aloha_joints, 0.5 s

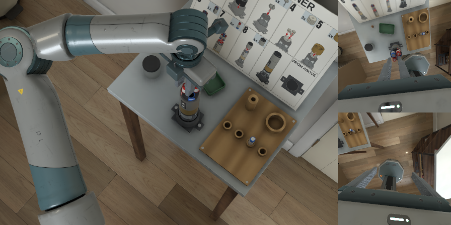R joints 126 20 -80 109 -50 98 -84, 398 -20 330, 0 0 -100, 0 -100 0, 128. L joints -21 109 42 112 114 -101 49, 443 479 232, 0 0 -100, 26 -97 0, 23. Torso joints 619. Camera 202 125 1253, 16 29 -94, 87 -50 -1
[-0.369, 1.906, 0.733, 1.951, 1.990, -1.754, 0.862, 0.18, 2.201, 0.345, -1.397, 1.910, -0.877, 1.703, -1.475, 1.00, 0.619]

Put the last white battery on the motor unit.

[-0.420, 2.054, 0.778, 1.878, 2.080, -1.705, 0.904, 0.25, 2.202, 0.345, -1.396, 1.906, -0.876, 1.706, -1.477, 1.00, 0.618]
